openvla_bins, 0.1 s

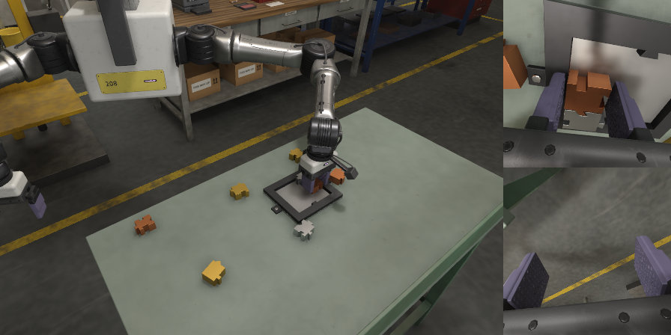R -555 105 787, 0 76 65, -99 10 -12, 94. L 183 42 961, 0 76 65, -81 38 -44, 46. Base. Camera 690, 0 -76 -65

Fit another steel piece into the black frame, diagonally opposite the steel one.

128 128 128 128 128 128 255 128 124 124 128 128 128 125 128 128 128
